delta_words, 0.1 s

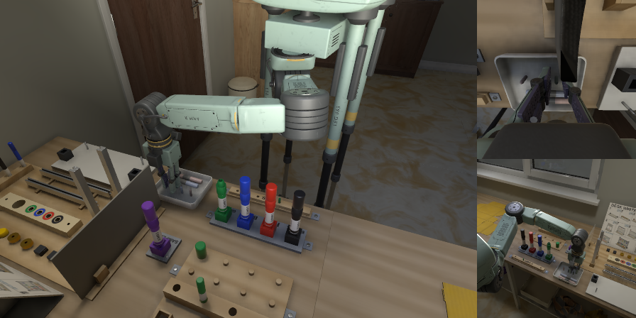R -215 575 617, 0 100 0, -92 0 38, 20. Base. Camera 1355, -1 62 79, 100 2 0

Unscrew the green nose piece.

R tipaway 0
